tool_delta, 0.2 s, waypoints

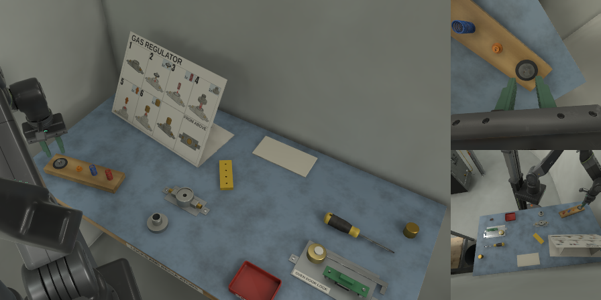R -525 928 856, 0 100 0, -91 0 -42, 30. Base. Camera 1010, 0 73 68, 100 0 0

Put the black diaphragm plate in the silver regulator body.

R502502532
